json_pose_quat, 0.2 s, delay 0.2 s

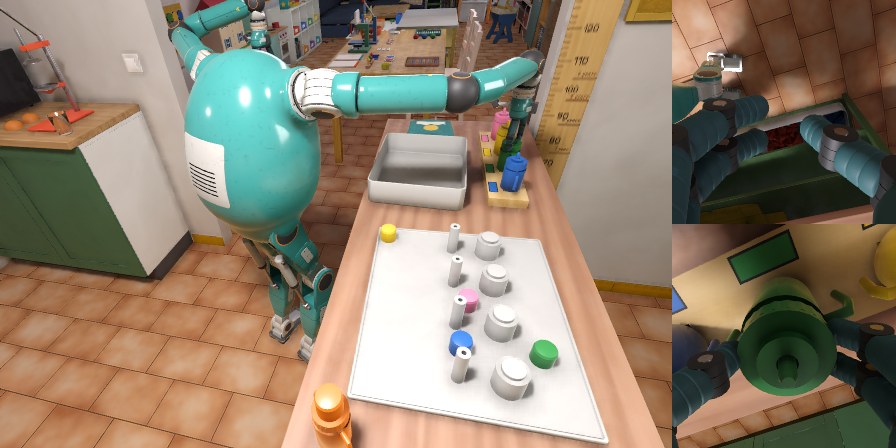R 499 -592 948, 2 -1 -100, 100 9 2, 47, tips 0 -31 144, 12 32 146, -12 33 146. L 333 329 1097, -1 0 -100, 100 8 -1, 19, tips 0 19 145, 12 -17 147, -12 -17 147. Base. Camera -654 -853 1475, 59 53 -61, 63 -78 -6
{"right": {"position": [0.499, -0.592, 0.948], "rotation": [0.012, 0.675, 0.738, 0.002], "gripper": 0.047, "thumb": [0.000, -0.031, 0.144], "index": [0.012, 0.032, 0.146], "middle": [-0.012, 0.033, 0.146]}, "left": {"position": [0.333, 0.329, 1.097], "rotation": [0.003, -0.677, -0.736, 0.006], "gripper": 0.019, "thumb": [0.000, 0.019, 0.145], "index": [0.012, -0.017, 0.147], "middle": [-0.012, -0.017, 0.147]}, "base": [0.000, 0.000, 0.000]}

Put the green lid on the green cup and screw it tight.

{"right": {"position": [0.497, -0.592, 0.948], "rotation": [0.012, 0.666, 0.746, 0.002], "gripper": 0.029, "thumb": [0.000, -0.032, 0.144], "index": [0.012, 0.031, 0.146], "middle": [-0.012, 0.032, 0.146]}, "left": {"gripper": 0.018, "middle": [-0.012, -0.016, 0.147]}}
